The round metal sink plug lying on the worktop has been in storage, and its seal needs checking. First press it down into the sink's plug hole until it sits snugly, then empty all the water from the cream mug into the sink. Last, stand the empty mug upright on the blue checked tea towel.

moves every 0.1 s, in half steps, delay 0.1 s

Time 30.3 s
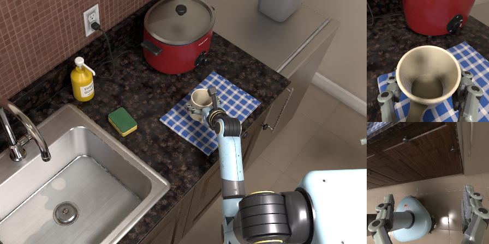C555 R698825476428567520556538574104e738789385 L546816494469551580593501536078e573806371

L502528500
L500518498
hold
L500500498
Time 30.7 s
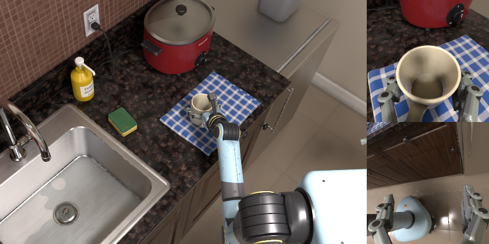C555 R698825476428567520556538574104e738789385 L546823494469551580593500536078e573807370

hold
hold
hold
hold
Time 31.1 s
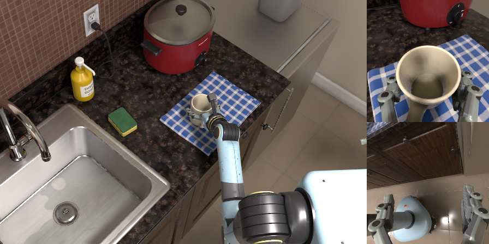C555 R698825476428567520556538574104e738789385 L546823494469551580593500536078e572807370

L500500498
hold
hold
L500502498500500500524
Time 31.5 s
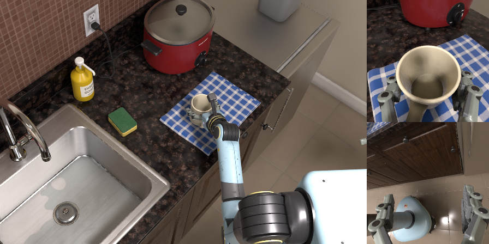C555 R698825476428567520556538574104e738789385 L546823494469551580593500536078e572807370

hold
L500500500
hold
hold
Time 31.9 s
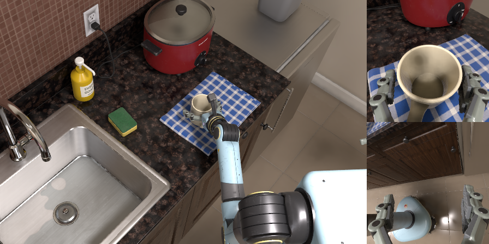C555 R698824476428567520556538574104e738789385 L546823494469551580593500536103e572807370

hold
hold
hold
L501492498
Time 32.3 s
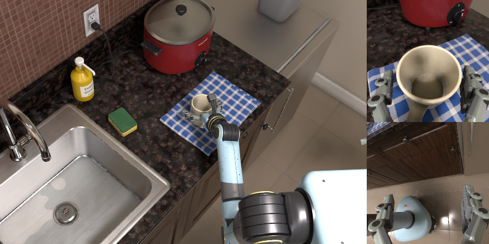C555 R698825476428567520556538574104e738789385 L546823494469551580593500536104e572807370

L501480496
L498460490500496500500
L495436487500492500500
L485418483500486500500
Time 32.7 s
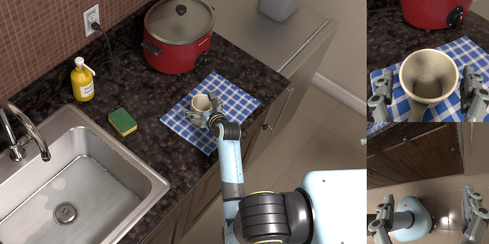C555 R698825476428567520556538574104e738789385 L546819493469551580593500536104e573807370

L475410482500480500500
L468418481500480500500
L473434484500484500500
L481458490500488500500
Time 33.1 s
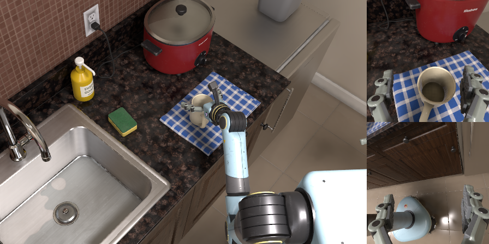C555 R698825476428567520556538574104e738789385 L542802489460551576588500547104e575805374

hold
L498496499
hold
hold
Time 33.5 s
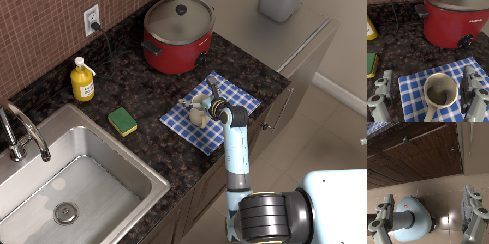C555 R698825476428567520556538574104e738789385 L540797488456551574586500551104e575805376

hold
hold
hold
hold
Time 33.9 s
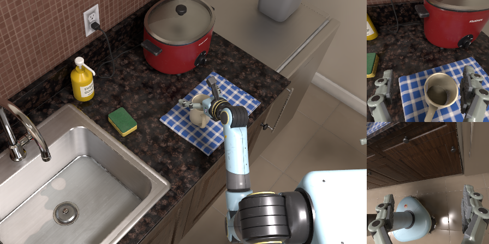C555 R698825476428567520556538574104e738789385 L540797488456551574586500551104e575805376

hold
hold
hold
L500498500
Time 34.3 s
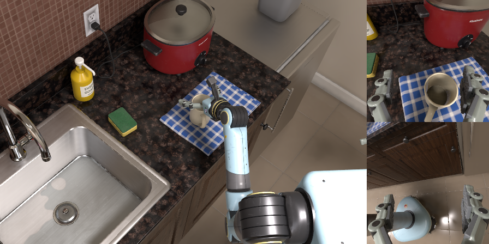C555 R698825476428567520556538574104e738789385 L540797488456551574586500551104e575805376

hold
hold
hold
hold
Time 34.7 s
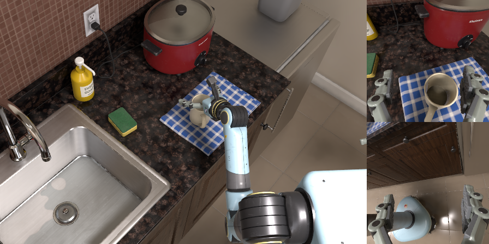C555 R698825476428567520556538574104e738789385 L540797488456551574586500551104e575805376

done
